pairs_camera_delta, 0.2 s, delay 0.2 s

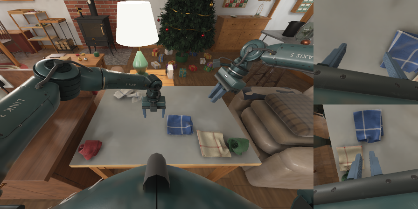R 247 -30 508, -34 69 64, -9 -70 70, 18. L -15 58 630, 0 71 71, 100 -1 1, 86. Base. Head 0 45. Camera 1319, 0 -71 -71

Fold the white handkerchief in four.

R: position x=-2 y=+0 z=+0 rotation rx=+0.0 ry=-0.9 rz=+0.9 grip=+14 | L: position x=-4 y=-3 z=+2 rotation rx=+0.8 ry=-0.2 rz=-0.2 grip=-40 | base forward=+0 left=+0 turn_left=+0.0
